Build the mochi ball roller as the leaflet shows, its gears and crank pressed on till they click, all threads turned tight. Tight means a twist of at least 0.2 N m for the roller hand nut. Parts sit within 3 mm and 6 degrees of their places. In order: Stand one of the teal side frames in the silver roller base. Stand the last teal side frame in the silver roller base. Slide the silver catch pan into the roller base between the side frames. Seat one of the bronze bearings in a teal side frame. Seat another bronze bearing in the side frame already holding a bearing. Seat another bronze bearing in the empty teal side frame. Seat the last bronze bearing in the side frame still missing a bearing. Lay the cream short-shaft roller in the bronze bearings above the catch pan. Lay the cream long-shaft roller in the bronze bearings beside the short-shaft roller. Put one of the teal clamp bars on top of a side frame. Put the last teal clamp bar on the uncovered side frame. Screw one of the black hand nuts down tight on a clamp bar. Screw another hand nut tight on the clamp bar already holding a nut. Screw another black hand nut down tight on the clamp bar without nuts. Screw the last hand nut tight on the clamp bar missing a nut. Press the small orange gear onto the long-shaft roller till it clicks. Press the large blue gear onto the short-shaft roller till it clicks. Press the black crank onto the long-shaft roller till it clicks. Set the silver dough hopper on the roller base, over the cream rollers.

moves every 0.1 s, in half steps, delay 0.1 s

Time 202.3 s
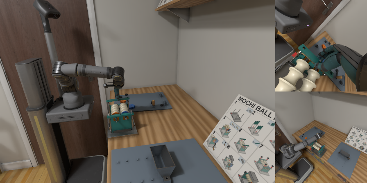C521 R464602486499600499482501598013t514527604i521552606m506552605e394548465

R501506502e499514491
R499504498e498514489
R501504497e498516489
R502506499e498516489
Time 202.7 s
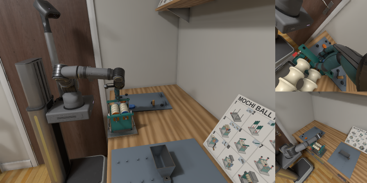C521 R464603486499600499482501598013t514527604i521552606m506552605e394551463

Re499514491
R501502502
hold
hold
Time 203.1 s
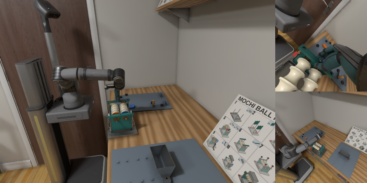C521 R464604486499600499482501598013t514527604i521552606m506552605e394553462

hold
R500500500505500501500e500514493
R500500500508500502500e500524488
R501500497511500503500
R501500497510500501500e502526487
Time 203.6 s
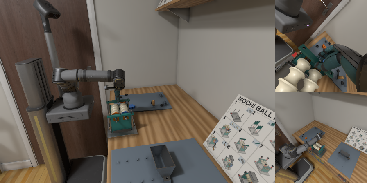C521 R464604486498600503482497598013t514527604i521552606m506552605e394556461

R500506500
R500510500e500524488
R501512502e501524490
R500512500e501524490
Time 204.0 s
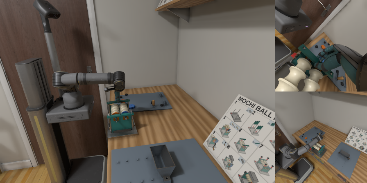C521 R464606486498600505482494598013t514527604i521552606m506552605e395560459

R500510500e500518493
R501506502e500518493
R502504503e501516495
R501504502e501516495
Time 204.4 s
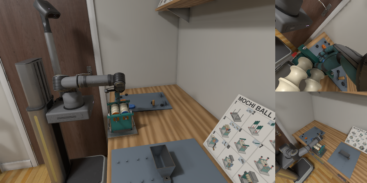C521 R464607486498600505482494598013t514527604i521552606m506552605e395564457

R500502500
R500502496
R502502499
R503504501
